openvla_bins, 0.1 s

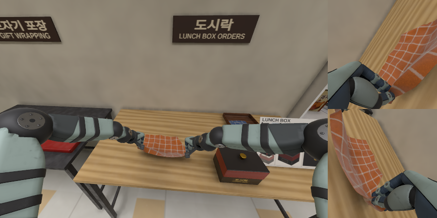R 132 223 630, 0 83 56, -30 -54 79, 0, tips 13 35 105, 20 41 105, 3 40 106, -10 38 102. L -131 209 679, 0 83 55, -32 53 -79, 0, tips 12 -27 104, 17 -38 104, 5 -38 106, -11 -38 102. Base. Camera 695, 0 -83 -56

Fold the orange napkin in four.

128 124 116 128 130 129 0 128 128 128 128 128 128 128 128 128 128 128 128 127 123 112 128 128 128 0 128 128 128 128 128 128 128 128 128 128 128 128 128 128 128
